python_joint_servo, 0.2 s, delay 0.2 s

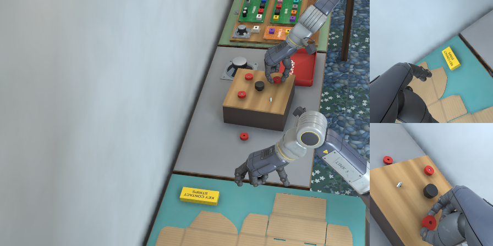R joints 52 96 -101 111 61 -55 58, 490 -154 97, -1 -1 -100, 97 24 -1, 10, tips 16 29 124, 16 65 125, 7 44 69, -10 40 61, -21 40 55. L joints 61 56 -44 102 47 -98 8, 501 357 164, 0 0 -100, -100 0 0, 96, tips 15 12 123, 23 -106 124, 6 -106 125, -10 -40 66, -21 -39 60. Torso joints 512. Base. Camera 424 1342 1288, 19 -71 -67, -98 -17 -10
right.servo_j([0.902, 1.684, -1.754, 1.945, 1.068, -0.955, 1.010])
right.gripper.move(0.010)
right.move_thumb(0.016, 0.029, 0.124)
right.move_index(0.016, 0.065, 0.125)
right.move_middle(0.007, 0.044, 0.069)
right.move_ring(-0.010, 0.040, 0.061)
right.move_little(-0.021, 0.040, 0.055)
left.servo_j([1.058, 0.977, -0.760, 1.775, 0.818, -1.710, 0.135])
left.gripper.move(0.096)
left.move_thumb(0.015, 0.012, 0.123)
left.move_index(0.023, -0.106, 0.124)
left.move_middle(0.006, -0.106, 0.125)
left.move_ring(-0.010, -0.040, 0.066)
left.move_little(-0.021, -0.039, 0.060)
torso.move(0.512)
base.move(0.000, 0.000, 0.000)

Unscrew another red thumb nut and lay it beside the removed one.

right.servo_j([0.986, 1.632, -1.721, 1.786, 1.600, -0.772, -0.004])
right.gripper.move(0.000)
right.move_thumb(0.016, 0.041, 0.121)
right.move_index(0.017, 0.054, 0.122)
right.move_middle(0.007, 0.044, 0.065)
right.move_ring(-0.010, 0.041, 0.057)
right.move_little(-0.021, 0.041, 0.052)
left.servo_j([1.056, 0.978, -0.760, 1.774, 0.817, -1.709, 0.135])
left.move_ring(-0.010, -0.040, 0.067)
left.move_little(-0.022, -0.039, 0.060)
